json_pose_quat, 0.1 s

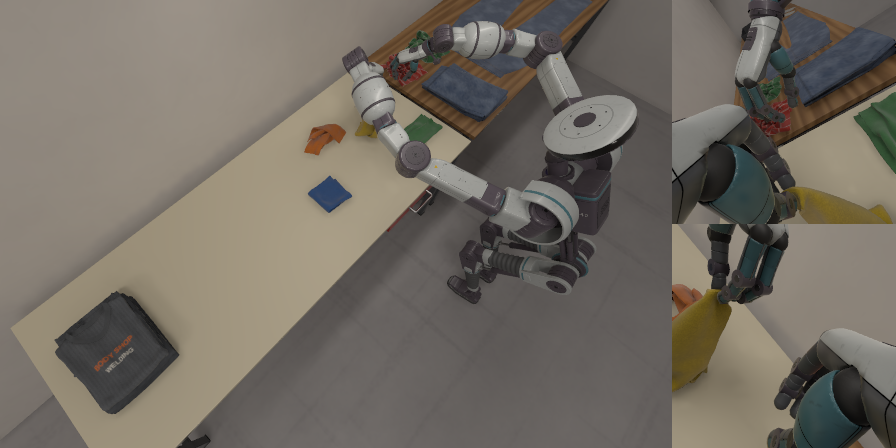R 926 -107 1007, 8 5 -100, 87 48 10, 22, tips 21 37 153, 30 79 154, 6 79 154. L 950 87 1040, 0 -3 -100, -9 100 -3, 0, tips 23 -50 151, 29 -72 154, 6 -69 153. Base. Camera 270 1105 2178, 27 -33 -90, -74 -68 2
{"right": {"position": [0.926, -0.107, 1.007], "rotation": [0.024, 0.509, 0.860, 0.042], "gripper": 0.022, "thumb": [0.021, 0.037, 0.153], "index": [0.030, 0.079, 0.154], "middle": [0.006, 0.079, 0.154]}, "left": {"position": [0.950, 0.087, 1.040], "rotation": [0.000, 0.044, -0.999, 0.014], "gripper": 0.000, "thumb": [0.023, -0.050, 0.151], "index": [0.029, -0.072, 0.154], "middle": [0.006, -0.069, 0.153]}, "base": [0.000, 0.000, 0.000]}

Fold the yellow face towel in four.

{"right": {"position": [0.923, -0.103, 0.960], "rotation": [0.028, 0.447, 0.892, 0.061], "gripper": 0.030, "thumb": [0.021, 0.032, 0.153], "index": [0.030, 0.084, 0.154], "middle": [0.006, 0.084, 0.154]}, "left": {"position": [0.950, 0.087, 1.041], "thumb": [0.022, -0.055, 0.149], "index": [0.029, -0.065, 0.152]}}
